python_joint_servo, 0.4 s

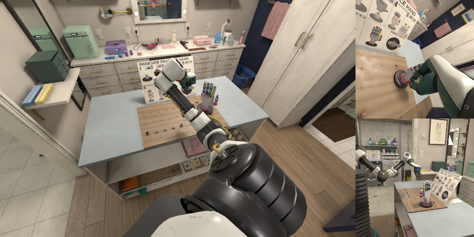R joints 28 39 93 -10 -106 47, 434 -577 242, -16 -22 -96, 36 -92 15, 0, tips 15 39 124, 17 51 125, 7 45 63, -10 43 56, -22 42 51. Torso joints 375. Base. Head -48 46. Camera 55 -65 677, 45 -51 -73, -74 -67 1
arm.servo_j([0.489, 0.677, 1.626, -0.180, -1.851, 0.812])
arm.gripper.move(0.000)
arm.move_thumb(0.015, 0.039, 0.124)
arm.move_index(0.017, 0.051, 0.125)
arm.move_middle(0.007, 0.045, 0.063)
arm.move_ring(-0.010, 0.043, 0.056)
arm.move_little(-0.022, 0.042, 0.051)
torso.move(0.375)
base.move(0.000, 0.000, 0.000)
head.move(-0.836, 0.799)

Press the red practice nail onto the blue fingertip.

arm.servo_j([0.709, 0.790, 1.264, -0.205, -1.813, 0.854])
arm.move_thumb(0.017, 0.050, 0.120)
arm.move_index(0.018, 0.040, 0.121)
head.move(-0.833, 0.799)
